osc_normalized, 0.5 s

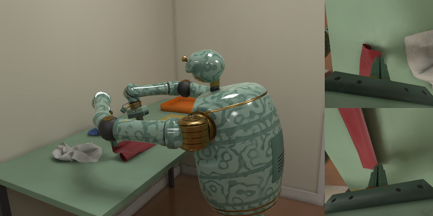R 588 -128 68, -26 -1 -97, 97 0 -26, 2. L 581 111 69, -26 0 -97, 97 0 -26, 2. Base. Camera -292 1060 548, 52 -82 -24, -85 -52 -5

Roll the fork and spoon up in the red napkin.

[0.096, -0.003, -0.199, 0.005, 0.074, 0.002, 1.00, 0.065, 0.001, -0.199, -0.001, 0.064, -0.001, 1.00, 0.000, 0.000, 0.000]
